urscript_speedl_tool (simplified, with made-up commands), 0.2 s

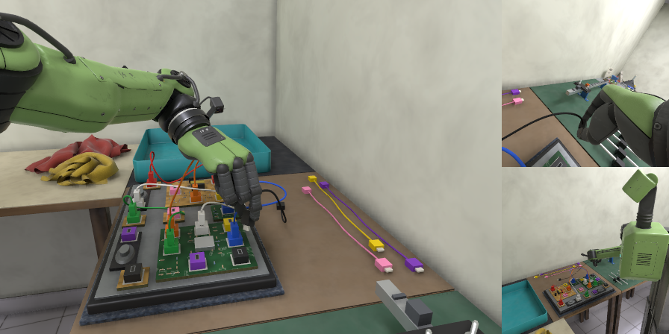R -8 217 444, 29 95 -11, 55 -26 -79, 6, tips 15 32 124, 15 62 126, 7 45 63, -10 43 56. Base. Camera 359, 0 32 95, 100 1 0

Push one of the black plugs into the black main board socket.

speedl(in_tool([-0.069, -0.124, 0.031, 0.25, 0.38, 0.87]), a=5)
rq_move(255)
set_thumb([0.000, 0.000, 0.000])
set_index([0.000, 0.000, 0.000])
set_middle([0.000, 0.000, 0.000])
set_ring([0.000, 0.000, 0.000])
set_base([0.000, 0.000, 0.00])
